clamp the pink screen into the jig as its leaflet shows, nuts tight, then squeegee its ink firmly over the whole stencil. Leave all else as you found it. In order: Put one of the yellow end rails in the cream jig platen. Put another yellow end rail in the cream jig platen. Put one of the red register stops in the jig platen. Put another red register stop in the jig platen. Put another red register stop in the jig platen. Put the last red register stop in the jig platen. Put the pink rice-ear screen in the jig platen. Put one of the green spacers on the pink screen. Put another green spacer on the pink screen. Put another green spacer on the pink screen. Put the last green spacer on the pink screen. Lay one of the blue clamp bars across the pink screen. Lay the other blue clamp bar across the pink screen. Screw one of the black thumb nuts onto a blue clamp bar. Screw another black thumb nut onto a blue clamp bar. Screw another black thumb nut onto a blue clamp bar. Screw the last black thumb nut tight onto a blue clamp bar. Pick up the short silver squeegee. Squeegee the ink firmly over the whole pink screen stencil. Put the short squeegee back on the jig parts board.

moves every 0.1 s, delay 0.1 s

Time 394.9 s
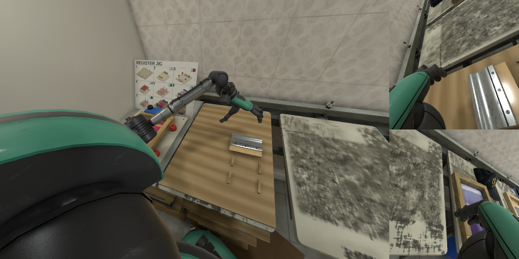C544 R629583228507600502574494567096t515488623i521606624m504606625r487607622l472604602e577590153 L542596358501600501400500510096t515532610i521374610m504372610r488372607l470378587e451572327 E545538

L526488482499512500500i500498499m500499500
L530493479499514500500i500496498
L531495477500515500500
L531495477500515500500
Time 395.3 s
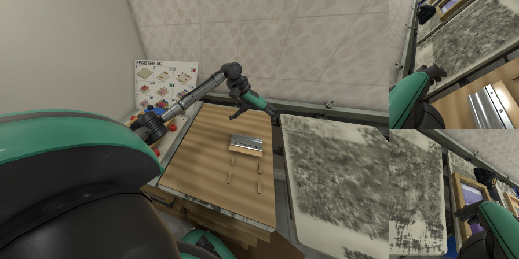C544 R629583228507600502574494567096t515488623i521606624m504606625r487607622l472604602e577590153 L551590350500600500404500527096t515533609i521373610m504372611r488372607l471379589e461571329 E545538

L531496477499515500500
L531496477499515500500
L531496477500515500500
L532495478500515500500
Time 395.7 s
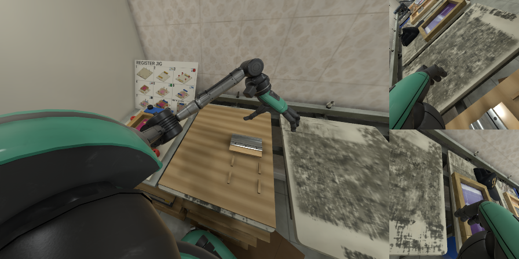C544 R629583228507600502574494567096t515488623i521606624m504606625r487607622l472604602e577590153 L563588340500600500412500547096t515534609i521373609m504372611r488372607l471379589e474571328 E545538

L532495478499515500500
L531495478499515500500
L529496479500514499500
L526497482500512500500
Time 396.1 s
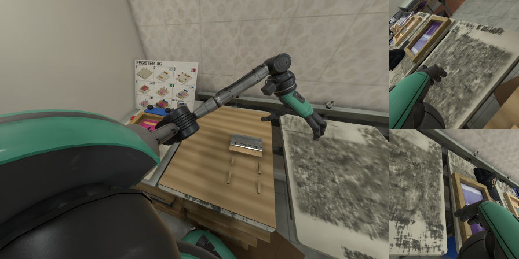C544 R629583228507600502574494567096t515488623i521606624m504606625r487607622l472604602e577590153 L574585330500600500424500565096t515534609i521373609m504372611r488372607l471379589e488567326 E545538

L518498489
L509500497499502500500
L503502501
hold
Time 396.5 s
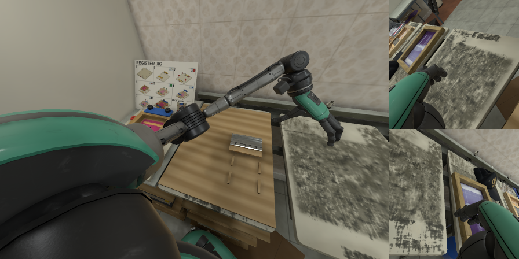C544 R629583228507600502574494567096t515488623i521606624m504606625r487607622l472604602e577590153 L579584326500600500430500571096t515534609i521373609m504372611r488372607l471379588e496565324 E545538

B500500501
B501497508
B502491523
L504502501500500500500 B503484540
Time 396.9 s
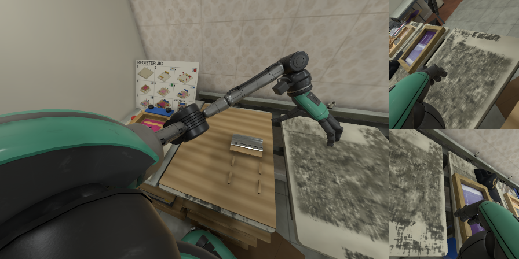C544 R630583228507600502574494567096t515488623i521606624m504606625r487607622l472604602e576590152 L579584326500600500430500571096t515534609i521373609m504372611r488372607l471379588e496565324 E545538

B504479555
B505475565
B506473572
L503502502 B507472574
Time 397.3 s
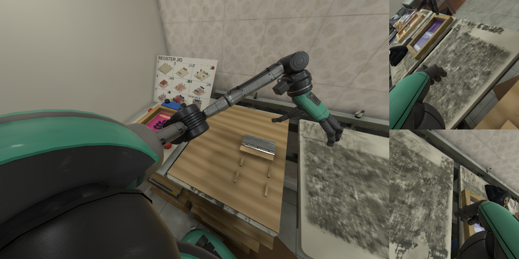C544 R629583228507600502574494567096t515488623i521606624m504606625r487607622l472604602e574590152 L579584326500600501430500571096t515534609i521373609m504372611r488372607l471379588e497565325 E545538

B507474571
B506476564
B504480553
B503485539
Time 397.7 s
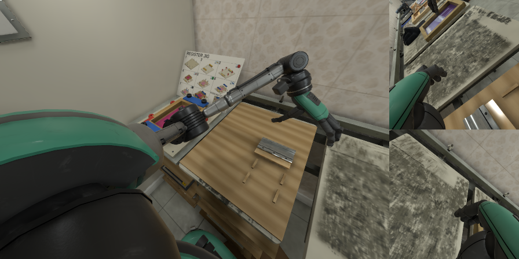C544 R629583228506600502574494567096t515488623i521606624m504606625r487607622l472604602e574590152 L579584326500600500430500571096t515534609i521373609m504372611r488372607l471379588e496565324 E545538

B501492522
hold
hold
hold
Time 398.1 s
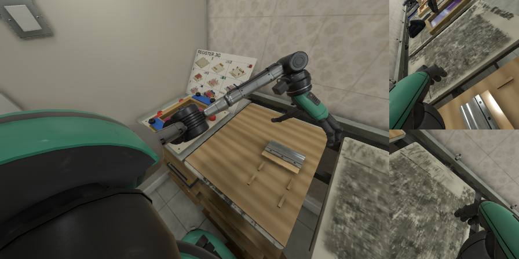C544 R629583228506600501574494567096t515488623i521606624m504606625r487607622l472604602e577590152 L579584326500600500430500571096t515534609i521373609m504372611r488372607l471379588e495565323 E545538

hold
hold
hold
hold
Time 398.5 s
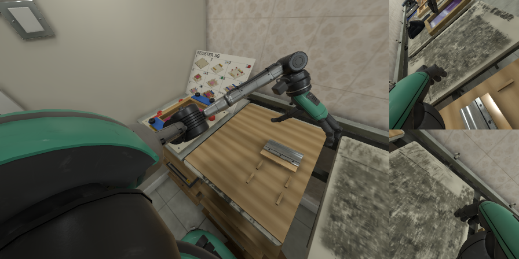C544 R629584229506600502574494567096t515488623i521606624m504606625r487607622l472604602e576590155 L579584327500600501430499571096t515534609i521373609m504372611r488372607l471379588e495566326 E545538

hold
hold
hold
R502502501 L502502502 E498501
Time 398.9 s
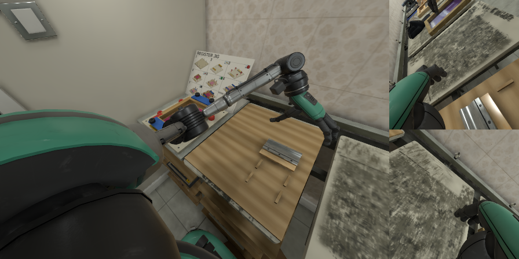C544 R629584230506600502574494567096t515488623i521606624m504606625r487607622l472604602e577590155 L578585328500600500430500571096t515534609i521373609m504372611r488372607l471379588e495566326 E545538

E484508
R502502499 L503501501 E464518
E449525
E453523
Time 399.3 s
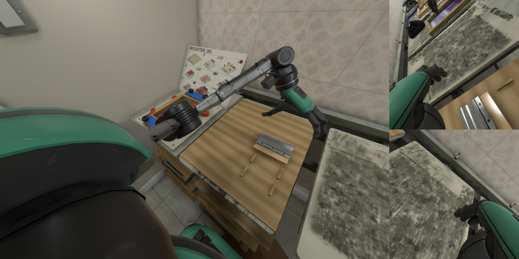C546 R629583240506600502569494573096t515488623i521606624m504606625r487607622l472604602e583589162 L570584334500600500424500566096t515534609i521373609m504372611r488372607l471379588e487565326 E541540

hold
hold
L503502502
hold
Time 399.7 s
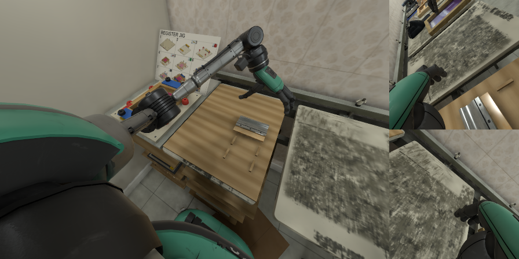C550 R626582259506600503558494581096t515488623i521606624m504606625r487607622l472604602e591588175 L556582344500600500416500555096t515534609i521373609m504372611r488372607l471379588e474564325 E533544

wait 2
L503503503i500499499m500499499r500499499
L503510503t500503498i500497498m500497498r500497497l499496496
L503517503i500498498
L502522503t500502498l499497496
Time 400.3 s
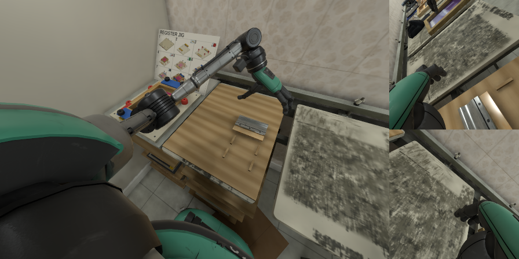C551 R626582259506600503558494581096t515488623i521606624m504606625r487607622l472604602e591588175 L555585345500600500416500555096t515535608i521371608m504370609r488370605l470377586e474564325 E533544

L502522503m500500499
L502523503
L503522503500499500500
L502523503
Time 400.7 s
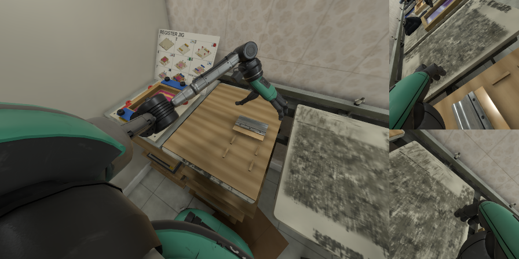C551 R626582259506600503558494581096t515488623i521606624m504606625r487607622l472604602e591588175 L555593345500600500416500555096t515536606i521371607m504370608r488369604l469375583e473567323 E533544

L502522503
L502521503
L503518503
L503516503
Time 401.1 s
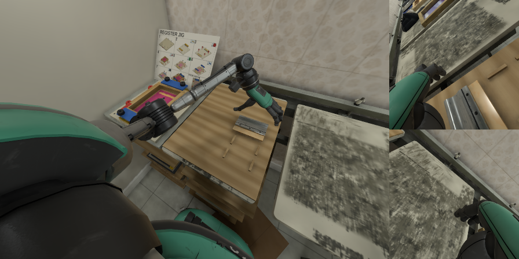C551 R626582259506600503558494581096t515488623i521606624m504606625r487607622l472604602e591588175 L555601346499600500416499554096t515536606i521371607m504370608r488369604l469375583e472570322 E533544

L503513502
L503509502
L503504502
hold
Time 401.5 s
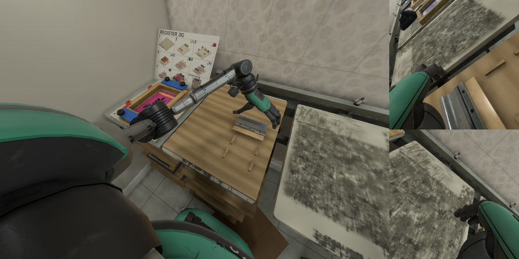C551 R626582259506600503558494581096t515488623i521606624m504606625r487607622l472604602e591588175 L555605346499600501416499554096t515536606i521371607m504370608r488369604l469375583e472572321 E533544

hold
L500509501499499499500
L498516501
L499519501
L502516502
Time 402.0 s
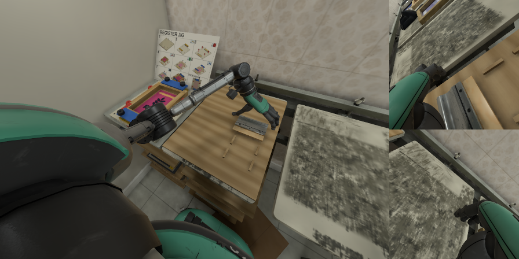C551 R626582259506600503558494581096t515488623i521606624m504606625r487607622l472604602e591588175 L554607345500600500415500553096t515536606i521371607m504370608r488369604l469375583e470573320 E533544

L503516502
L503516502
L503516502499499500500
L503514502
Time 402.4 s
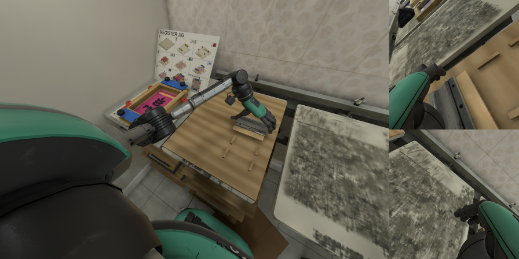C551 R626582259506600503558494581096t515488623i521606624m504606625r487607622l472604602e591588175 L553613345500600500415500553096t515536606i521371607m504370608r488369604l469375583e470575319 E533544

L503510502
hold
hold
L502503502500500500500
Lt500497503i500503503m500502503r500503503l501502503
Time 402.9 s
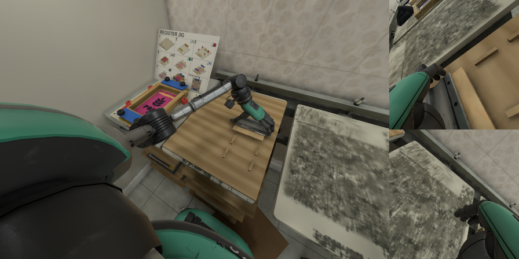C551 R626582259506600503558494581096t515488623i521606624m504606625r487607622l472604602e591588175 L554616345500600500415500553096t515536606i521371607m504370608r488369604l469375583e470576319 E533544

L503503502t500495505i500505504m500505504r500505505l501504505
L503502502i500505505m500505505
Lt500496504i500505504m500505504r500505504l501504504
Lt500496503i500505504m500505504r500506504l501503503
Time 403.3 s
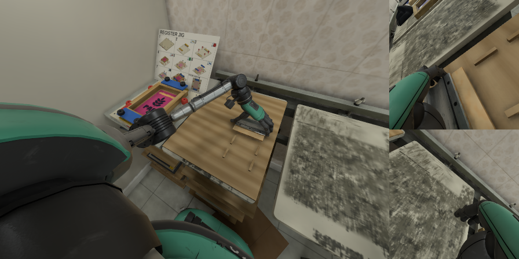C551 R626582259506600503558494581096t515488623i521606624m504606625r487607622l472604602e591588175 L553616345500600500415500553096t515534609i521375612m504375613r488374609l470379588e470576319 E533544

Lt500495503i500502501m500505504r500506504l501503503
Lt500495503i500501500m500505504r500505504
Lt500499501m500505504r500504503l501502503
Lt500497502i500504503m500501500r500501500l501505505
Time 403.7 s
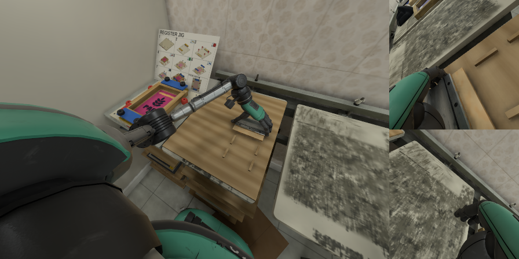C551 R626582259506600503558494581096t515488623i521606624m504606625r487607622l472604602e591588175 L554616345500600500415500553096t515531612i521377613m504379617r488379613l471382591e470576319 E533544

Lt500489506i500509505m500504500r500503501
Lt500480509i499514506m500506500
Lt500479510i499514506m500507502
Lt500479509i500516507m500509503r500504502l500502501
Lm500510503l500502502
hold
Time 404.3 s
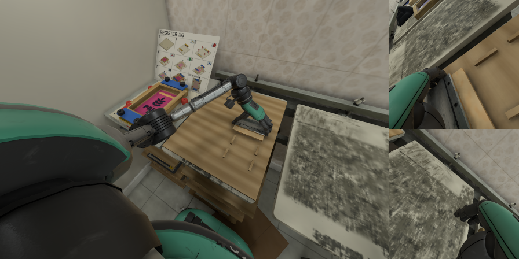C551 R626582259506600503558494581096t515488623i521606624m504606625r487607622l472604602e591588175 L554616345500600500415500553096t516526615i521379614m504380617r488380613l472389597e470576319 E533544

Lt499482507r500504502
L502501503
L502493504500498500500
L501483505500495500500
L501480508500488500500r500505502
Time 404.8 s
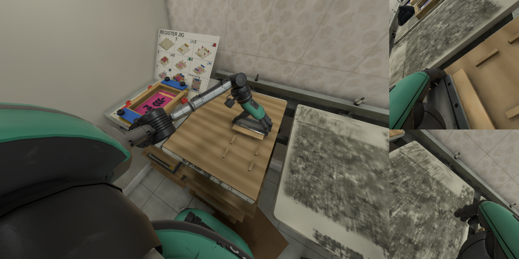C551 R626582259506600503558494581096t515488623i521606624m504606625r487607622l472604602e591588175 L553614345500600499414501552096t515525616i521380615m504381618r488381614l472389598e470576319 E533544

L499485510500479500500
L498493512500473500500
L497499513500471501500t499484506i499516506
L498501514500470501500
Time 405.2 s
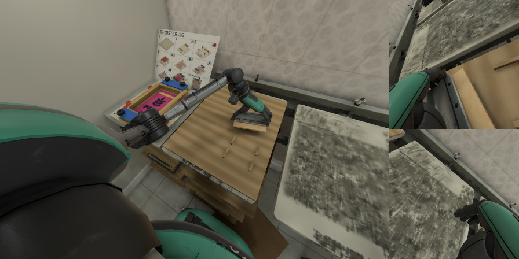C551 R626582259506600503558494581096t515488623i521606624m504606625r487607622l472604602e591588175 L552608349500600500403500524096t516525616i521380615m504381618r487381614l472389598e464577319 E533544

L498501514500469500500
L497502514500469500500
L497502514500470500500t497485506m501510503r501505502
L498502514500470500500
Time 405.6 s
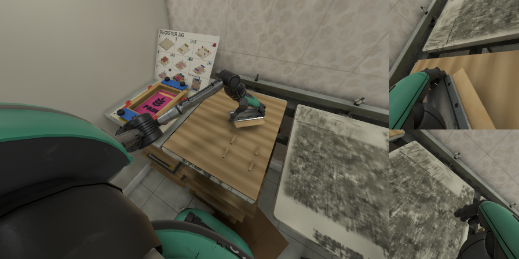C551 R626582259506600503558494581096t515488623i521606624m504606625r487607622l472604602e591588175 L550608354500600500402500482096t516525616i521380615m504381618r487381614l472389598e458579318 E533544

L498502514500470500500
L498502513499469500500
L497501514500469500500t498486505
L497502514500470500500
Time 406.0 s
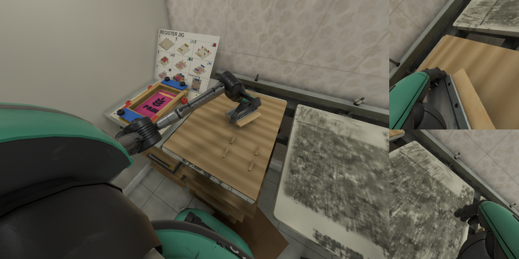C551 R626582259506600503558494581096t515488623i521606624m504606625r487607622l472604602e591588175 L548608359501600500418500442096t515525616i521381615m504381618r488381614l472389598e457582316 E533544

L498502513500470500500e491504497
L498502513500470500500
L498502514500469501500t497488505i500517507r500506503
L497502514499469501500
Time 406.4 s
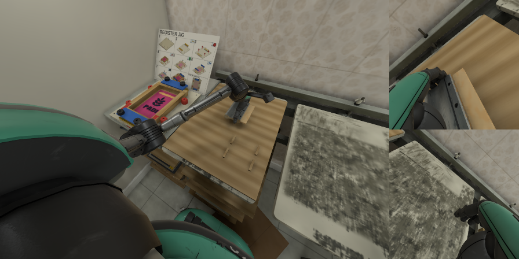C551 R626582259506600503558494581096t515488623i521606624m504606625r487607622l472604602e591588175 L546608364501600500449501414096t516525616i521380615m504381618r488381614l472389598e460583314 E533544

L497502514500470500500
L498501514500470500500
L498502514500470501500
L498502513500470501500
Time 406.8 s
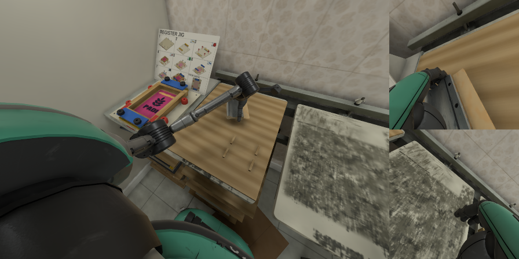C551 R626581259506600503558494581096t515488623i521606624m504606625r487607622l472604602e591588175 L544608369501600500490500401096t515525616i522381615m505382618r488381614l472389598e469583313 E533544

L499504513500471501500t498489504m500510502r500507503
L500511511500476500500
L500518509500483500500
L501522506500490500500
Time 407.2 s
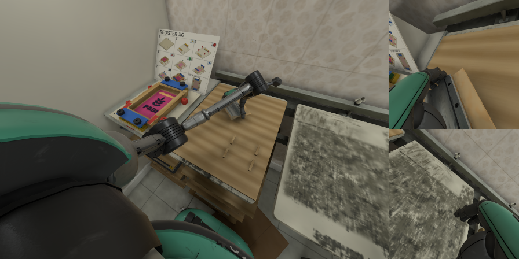C551 R626582259506600503558494581096t515488623i521606624m504606625r487607622l472604602e591588175 L543611373501600501526501404096t516525616i522381615m504382618r488382615l472389598e478581312 E533544

L502520503
L503513502
hold
hold
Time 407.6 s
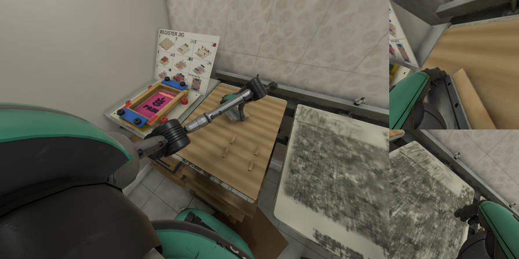C551 R626582259506600503558494581096t515488623i521606624m504606625r487607622l472604602e591588175 L543616375501600502532502405096t516525616i521380615m504382618r488382615l472389598e481581311 E533544

L503506502
L503502502500500500500
hold
Lt495489504i500518507m500511503r501508503
hold
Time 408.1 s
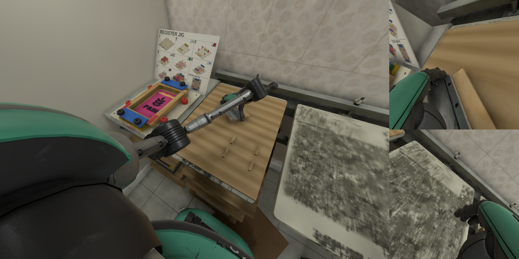C551 R626582259506600503558494581096t515488623i521606624m504606625r487607622l472604602e591588175 L543615374501600503532503405096t516525616i521380615m504382618r488382615l472389598e480581310 E533544

hold
Lt497489505r501507503
L503504501499500500500t498495502i500508504m500505501r500503502
L503506501498500500500t501500500i500499500m500500499r499500500
Lt498501499i500499499m500499499r500499499l500499499
L503505501498500500500t499502498i500500499m500499499r500499499l500498498
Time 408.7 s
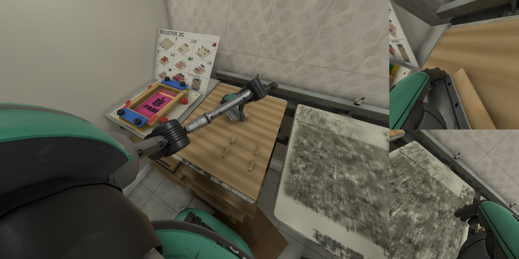C551 R626582259506600503558494581096t515488623i521606624m504606625r487607622l472604602e591588175 L543616374501600502532502405096t517525616i521378614m504380618r488380614l472389598e480581310 E533544

Lt497502498i500500499m500499499r500499498l500497498
Lt499504498i500499499m500498498r500498498l500496497
Lt500509492i500493494m500491492r500491492l498489489
Lt500510490i500492493m500490491r500491492
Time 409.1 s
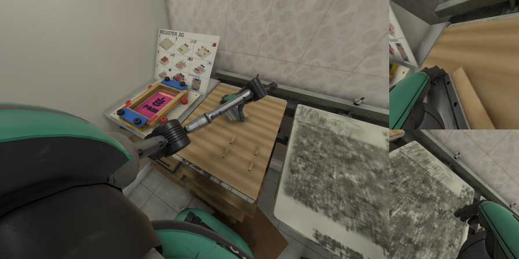C551 R626582259506600503558494581096t515488623i521606624m504606625r487607622l472604602e591588175 L543616374500600501532501405096t515528614i521376612m504378616r488378612l472386595e481581310 E533544

Li500495495m500494494l498494494
Lt500503495i500499499r500498498l499496495
L503503502t500501497
hold
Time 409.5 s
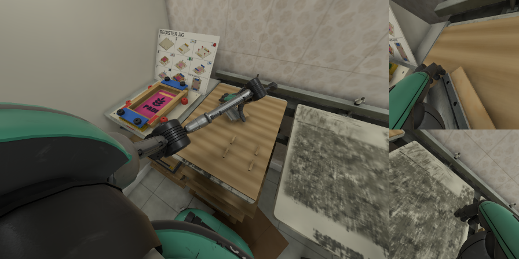C551 R626582259506600503558494581096t515488623i521606624m504606625r487607622l472604602e591588175 L543616374501600501532500405096t515537605i521369606m504369608r487369604l470377586e481581310 E533544

L503496502t501501498
L503485502
L501474499t502501499
L498468495t501501500
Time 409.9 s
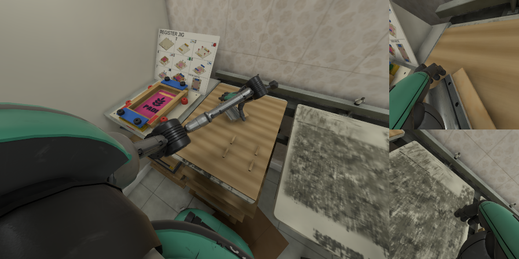C551 R626582259506600503558494581096t515488623i521606624m504606625r487607622l472604602e591588175 L543613374501600501532500405096t514536605i521370607m504369608r487369604l469375583e481581311 E533544

L494468490
L492471486
L493482488
L498493495
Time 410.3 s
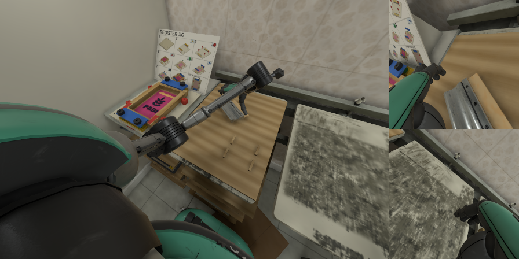C551 R626582259506600503558494581096t515488623i521606624m504606625r487607622l472604602e591588175 L540600370501600501532501405096t515537605i521370607m504369608r487369604l469375583e479580312 E533544

L501501500499500501500
hold
hold
L503502502
